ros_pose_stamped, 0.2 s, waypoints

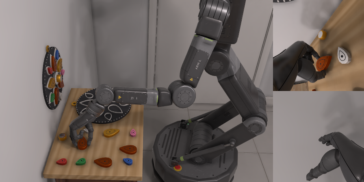R 549 -41 1312, 62 76 -20, 78 -61 11, 96, tips 15 -12 123, 21 106 124, 4 106 125, -13 107 122, -28 104 102. L 438 596 778, -16 38 -91, -93 -38 0, 22, tips 15 -20 124, 15 -69 125, 6 -43 72, -10 -40 64, -21 -39 58. Base. Camera 0 1349 1685, 21 -76 -61, -96 -27 0
right_pose: {position: {x: 0.5487, y: -0.0409, z: 1.3118}, orientation: {x: -0.679, y: -0.369, z: -0.588, w: 0.238}}
right_gripper: {position: 0.0960}
right_thumb: {thumb_x: 0.0150, thumb_y: -0.0120, thumb_z: 0.1231}
right_index: {index_x: 0.0211, index_y: 0.1056, index_z: 0.1242}
right_middle: {middle_x: 0.0039, middle_y: 0.1063, middle_z: 0.1253}
right_ring: {ring_x: -0.0125, ring_y: 0.1067, ring_z: 0.1216}
right_little: {little_x: -0.0282, little_y: 0.1044, little_z: 0.1022}
left_pose: {position: {x: 0.4375, y: 0.5963, z: 0.7777}, orientation: {x: -0.811, y: 0.545, z: 0.176, w: 0.118}}
left_gripper: {position: 0.0216}
left_thumb: {thumb_x: 0.0151, thumb_y: -0.0198, thumb_z: 0.1243}
left_index: {index_x: 0.0151, index_y: -0.0694, index_z: 0.1251}
left_middle: {middle_x: 0.0062, middle_y: -0.0433, middle_z: 0.0725}
left_ring: {ring_x: -0.0100, ring_y: -0.0403, ring_z: 0.0644}
left_little: {little_x: -0.0213, little_y: -0.0394, little_z: 0.0584}
base: {forward: 0.0000, left: 0.0000, turn_left: 0.000}

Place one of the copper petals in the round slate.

right_pose: {position: {x: 0.5486, y: -0.0411, z: 1.3118}, orientation: {x: -0.679, y: -0.369, z: -0.588, w: 0.238}}
left_pose: {position: {x: 0.4381, y: 0.5962, z: 0.7940}, orientation: {x: -0.811, y: 0.545, z: 0.176, w: 0.118}}
left_gripper: {position: 0.0066}
left_thumb: {thumb_x: 0.0162, thumb_y: -0.0342, thumb_z: 0.1215}
left_index: {index_x: 0.0171, index_y: -0.0556, index_z: 0.1217}
left_middle: {middle_x: 0.0062, middle_y: -0.0433, middle_z: 0.0696}
left_ring: {ring_x: -0.0100, ring_y: -0.0402, ring_z: 0.0615}
left_little: {little_x: -0.0205, little_y: -0.0404, little_z: 0.0560}
base: {forward: 0.0000, left: -0.0002, turn_left: 0.000}
